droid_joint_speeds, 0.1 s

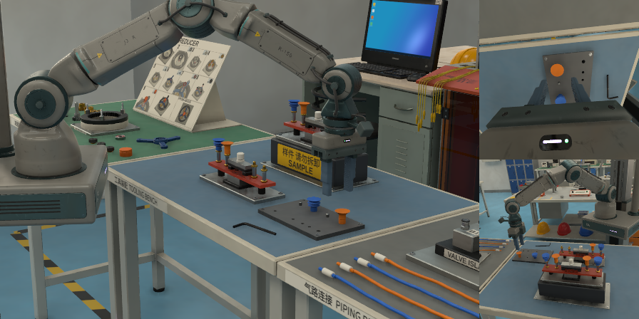R joints 0 56 -28 68 25 62 32, 684 -163 86, -1 0 -100, -88 -48 1, 48. Torso joints 506. Base. Camera 358 -1750 591, 7 96 -27, 100 -8 0

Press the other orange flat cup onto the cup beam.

[0.05, 0.11, 0.04, -0.03, 0.02, -0.08, -0.03, 0.57, 0.000, 0.000, 0.000, 0.00]
